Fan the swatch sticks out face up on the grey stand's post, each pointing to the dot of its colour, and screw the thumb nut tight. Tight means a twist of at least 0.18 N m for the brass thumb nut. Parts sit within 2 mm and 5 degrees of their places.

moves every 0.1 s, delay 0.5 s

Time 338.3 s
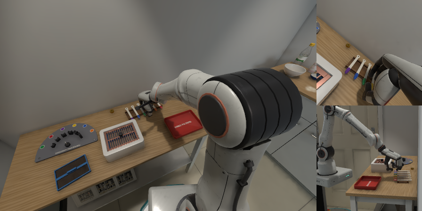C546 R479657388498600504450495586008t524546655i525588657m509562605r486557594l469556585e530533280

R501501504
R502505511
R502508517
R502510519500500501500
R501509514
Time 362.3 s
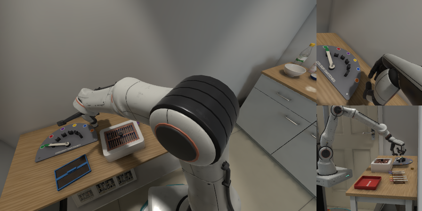C546 R412644358496600504436495577003t524549655i526585657m509562606r486557594l470555585e513536276

R523499513500491500500
R523500513501491499500
R526500515501489499500
R531499518500486500500
R535499522500485500500
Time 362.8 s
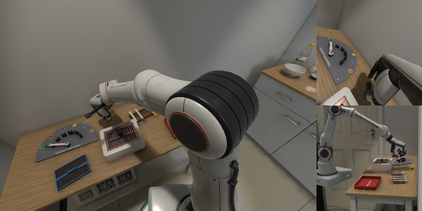C546 R425644366496600504423494563003t524549655i526585657m509562606r486557594l470555585e518535278

R539498525501484500500
R543499526501482499500
R546499528501480499500
R547500529500480499500
R547500529500481499500
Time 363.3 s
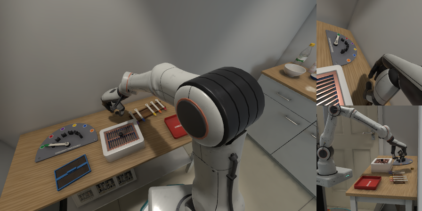C546 R439644375496600504411494545003t524549655i526585657m509562606r486557594l470555585e522535282

R547500529500481499500
R547501529500480499500
R547501528500480499500
R547503528500481498500
R546504528500481498500
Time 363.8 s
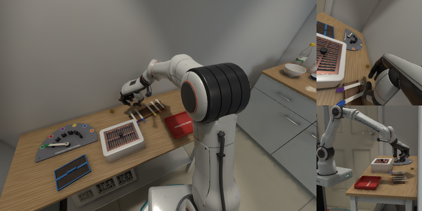C546 R462644390494600505401494511003t524549654i526585657m509562606r486557594l470555585e526539295

R545509528500481499500
R542514526500482499500
R532521519500486498500
R521526513500490498500
R511525506500494498500
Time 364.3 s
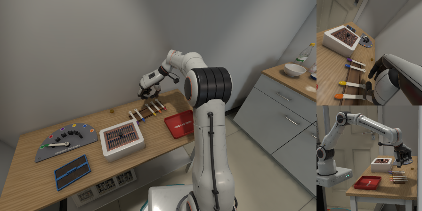C546 R487644406492600505404493474003t524549654i526585657m509562606r486557594l470555585e531552315

R505520502
R500510499
R500503499
hold
hold
